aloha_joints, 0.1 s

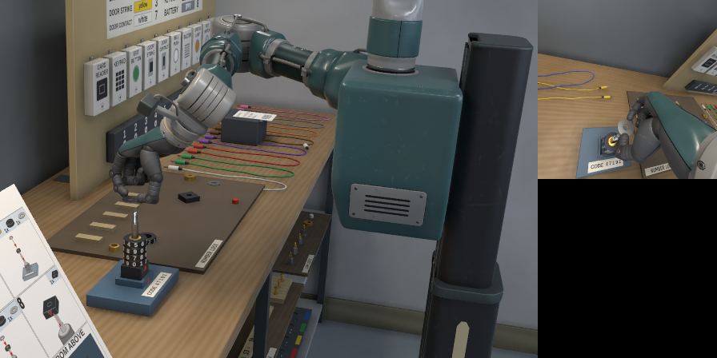R joints 98 31 -98 131 55 -97 134, 449 0 160, 12 23 -97, 88 -47 0, 16, tips 17 22 107, 18 62 108, 7 44 67, -10 41 60, -22 40 54. Torso joints 646. Base. Camera 16 1088 605, 17 -93 -32, -98 -20 6
[1.703, 0.535, -1.703, 2.294, 0.965, -1.690, 2.330, 0.17, 0.017, 0.022, 0.107, 0.018, 0.062, 0.108, 0.007, 0.044, 0.067, -0.010, 0.041, 0.060, -0.022, 0.040, 0.054, 0.646, 0.000, 0.000, 0.000]

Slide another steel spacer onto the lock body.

[1.690, 0.507, -1.704, 2.303, 0.948, -1.684, 2.329, 0.13, 0.016, 0.023, 0.105, 0.018, 0.058, 0.106, 0.007, 0.044, 0.067, -0.010, 0.041, 0.060, -0.021, 0.040, 0.054, 0.646, 0.000, 0.000, 0.000]
